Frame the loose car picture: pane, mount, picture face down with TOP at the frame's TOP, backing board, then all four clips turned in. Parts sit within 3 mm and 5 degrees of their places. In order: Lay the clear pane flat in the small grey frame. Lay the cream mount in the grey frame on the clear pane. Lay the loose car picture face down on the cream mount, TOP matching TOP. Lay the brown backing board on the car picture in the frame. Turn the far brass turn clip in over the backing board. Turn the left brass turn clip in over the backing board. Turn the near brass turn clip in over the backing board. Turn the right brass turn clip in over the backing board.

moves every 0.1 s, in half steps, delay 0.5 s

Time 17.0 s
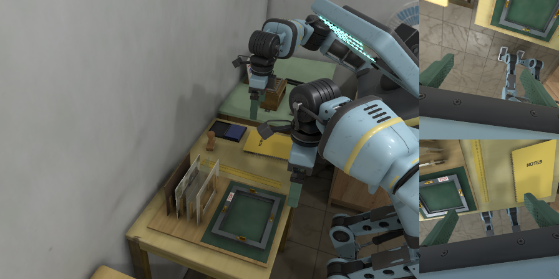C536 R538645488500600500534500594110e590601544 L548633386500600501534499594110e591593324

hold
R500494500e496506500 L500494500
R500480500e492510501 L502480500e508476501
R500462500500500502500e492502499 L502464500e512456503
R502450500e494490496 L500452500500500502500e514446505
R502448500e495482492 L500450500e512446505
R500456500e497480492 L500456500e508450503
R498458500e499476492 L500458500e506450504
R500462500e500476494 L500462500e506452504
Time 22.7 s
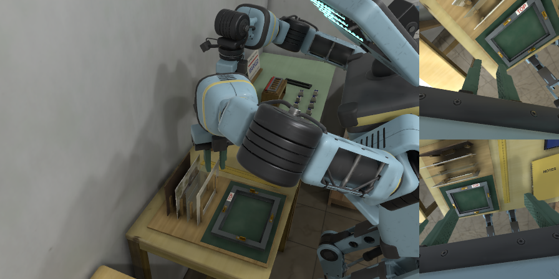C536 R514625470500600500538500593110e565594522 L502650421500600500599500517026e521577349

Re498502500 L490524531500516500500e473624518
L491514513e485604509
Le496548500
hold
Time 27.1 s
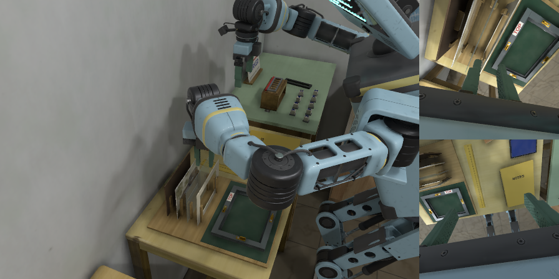C536 R528625505500600500538500593110e580595558 L496661437500600500599500485026e532610370

L490500475 B500486500
L492500477e507508487 B500487500
L490500477 B500487500
L490500479 B500488500
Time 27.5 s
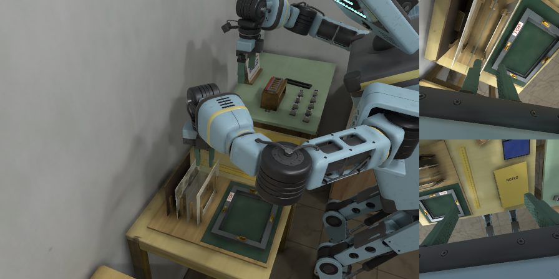C536 R530625512500600500538500593110e582595564 L496661437500600500599500485026e537610372

L492500481 B500489500
L492500481 B500490500
L493500483 B500491500
L493500485 B500492500
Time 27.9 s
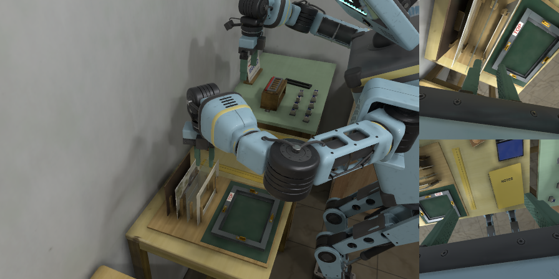C536 R533625518500600500538500593110e584595570 L496661437500600500599500485026e540611375

L495500486 B500493500
L495500488 B500493500
L497500490 B500494500
L497500492 B500496500
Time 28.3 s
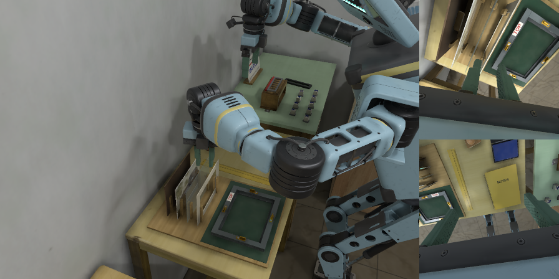C536 R534625522500600500538500593110e586595574 L496661438500600500599500485026e543611377

L497500492 B500497500
hold
L498500498 B500499500
hold
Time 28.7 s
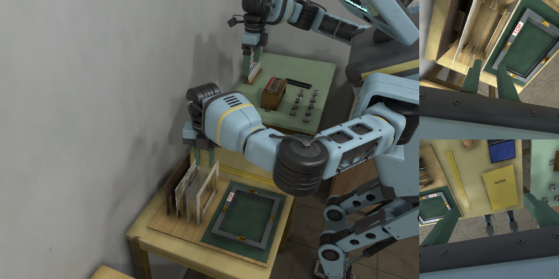C536 R536625525500600500538500593110e587595577 L496661438500600500599500485026e545611379

L500500500
hold
hold
L497508512500508500500
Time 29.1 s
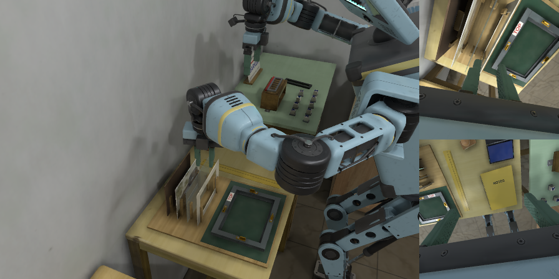C536 R536625526500600500538500593110e587595577 L496661438500600500599500485026e546610379

L492516529500516500500e486488523
L489526541500522500500e482480529
L488528549502526502500e477478540
L489528541500522502500e483484533
L490514531500516502500e486482529
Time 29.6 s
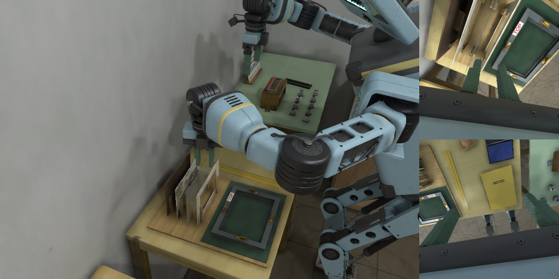C536 R536625526500600500538500593110e587595577 L496661438500600500599500485026e545611380

L497512516500510500500e493494515
L498502506e498496504
hold
hold
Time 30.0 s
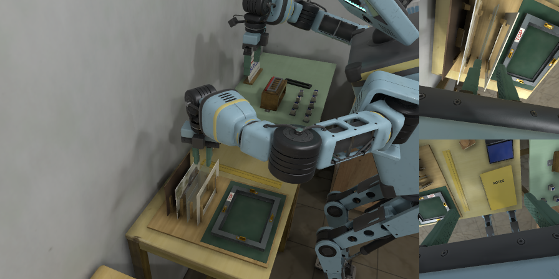C536 R536625526500600500538500593110e588594577 L494667447499600500595501468026e541606387

L500516500e500500500
L498530500e498498504
L498538500e498502504
L500540500502500500500e496500506
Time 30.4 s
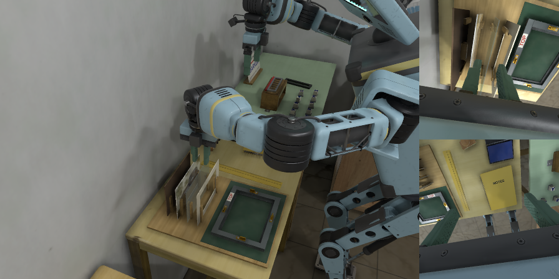C536 R536625526500600500538500593110e587595577 L493669450499600500593501462026e540605389

L500542498e496500506
L498530500e498500504
L500516500
hold
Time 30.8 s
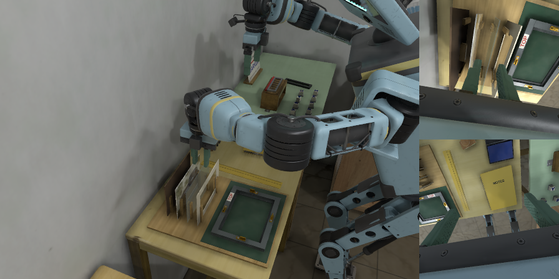C536 R536625526500600500538500593110e588595577 L493673450499600500593501463026e540605390

hold
hold
L500500500500500500474
hold
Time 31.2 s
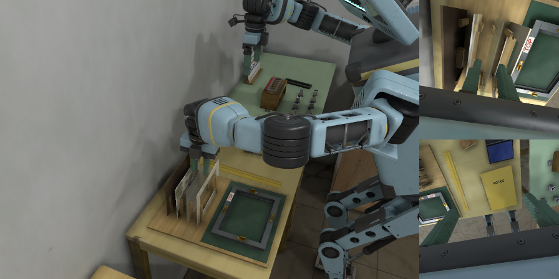C536 R536625526500600500538500593110e587595577 L493680450499600501593501463026e539605391

hold
hold
L498496500
L498480500
L498456500
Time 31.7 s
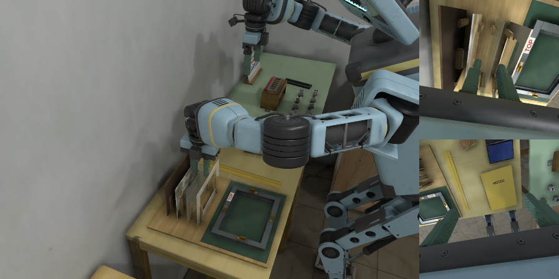C536 R536625526500600500538500593110e587595577 L493681450499600501593501463018e539605391

L500430502
L500410502
L500402500
L502398498
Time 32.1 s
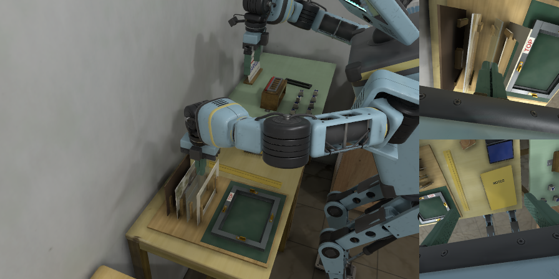C536 R536625526500600500538500593110e587595577 L493680450499600501593501463001e539605391

L510400495500500498500e510470495
L521410490498500494500
L550448478493500485500
L580488468488500475500
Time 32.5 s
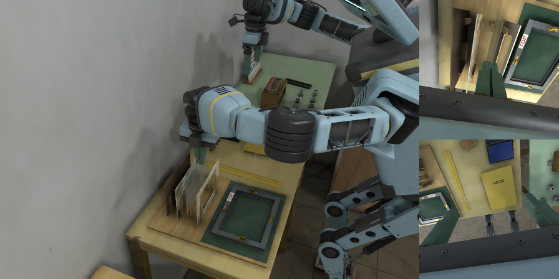C536 R536625526500600500538500593110e587595577 L493664450499600501593501463001e541597390

L588522465486500469500
L582544468485502467500
L570558473483502467500
L562566477484502469500
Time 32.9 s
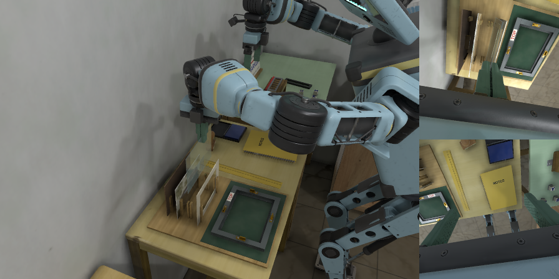C536 R536625526500600500538500593110e587595577 L496644448502600500593498463001e544591388

L559570481484502469500e487536507
L555570482484502471500e485536511
L545572485486502475500e485518519
L533572489489502483500e486510523
